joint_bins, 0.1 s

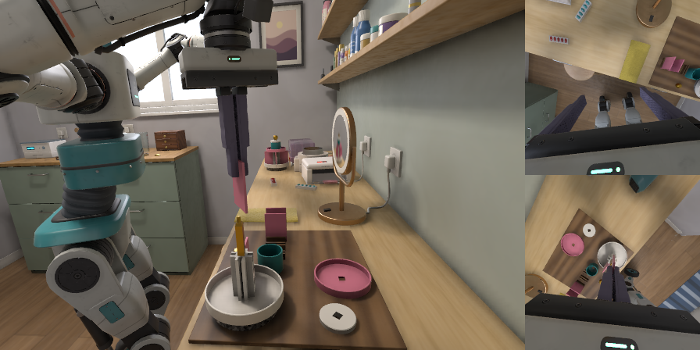R joints 110 95 -88 105 -86 111 -85, 319 -524 268, 0 0 -100, -100 -8 0, 3. L joints 124 6 -110 83 -54 81 -113, 440 -12 291, 0 0 -100, 0 -100 0, 128. Torso joints 374. Base. Camera 228 -921 361, 30 92 -25, 94 -33 -5

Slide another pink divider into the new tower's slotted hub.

128 132 130 126 127 129 135 7 128 128 128 128 128 128 128 255 128 128 128 128
